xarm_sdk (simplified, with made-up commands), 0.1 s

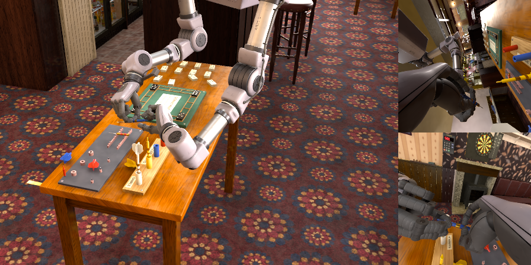R 430 -20 189, 15 46 -88, 98 2 18, 0, tips 15 37 109, 21 53 110, 5 45 63, -12 43 56, -28 40 51. L 411 22 204, 27 -93 -27, 88 34 -31, 18, tips 15 -30 125, 22 -63 125, 5 -63 126, -11 -40 66, -27 -38 59. Base. Camera 1218 1005 940, -63 -58 -52, -69 73 2
right.set_servo_cartesian([429.9, -20.0, 188.9, 168.3, -26.5, 96.7])
right.set_gripper_position(0)
right.move_thumb(15.0, 37.3, 108.7)
right.move_index(21.4, 53.4, 109.7)
right.move_middle(5.0, 44.7, 62.8)
right.move_ring(-11.8, 42.7, 55.7)
right.move_little(-27.7, 40.0, 50.8)
left.set_servo_cartesian([411.2, 21.7, 204.4, -130.4, 65.6, 158.2])
left.set_gripper_position(161)
left.move_thumb(14.8, -30.2, 124.8)
left.move_index(21.9, -63.3, 125.2)
left.move_middle(5.0, -63.4, 125.6)
left.move_ring(-11.3, -40.0, 65.8)
left.move_little(-27.1, -37.9, 59.3)
base.move(0.0, 0.0, 0.0)

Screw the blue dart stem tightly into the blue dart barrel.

right.set_servo_cartesian([429.9, -20.2, 189.0, 168.3, -26.5, 96.7])
right.move_thumb(18.7, 50.6, 101.7)
right.move_index(20.5, 40.0, 100.0)
right.move_middle(5.0, 44.7, 63.2)
right.move_ring(-11.7, 42.8, 55.6)
right.move_little(-27.5, 40.0, 51.4)
left.set_servo_cartesian([409.7, 19.7, 204.3, -109.2, 45.0, 183.5])
left.set_gripper_position(160)
left.move_thumb(14.8, -30.3, 124.8)
left.move_index(22.1, -64.1, 125.1)
left.move_middle(5.0, -63.3, 125.6)
left.move_ring(-11.3, -40.0, 65.9)
left.move_little(-27.2, -37.6, 58.8)
base.move(-0.1, -0.2, 0.0)
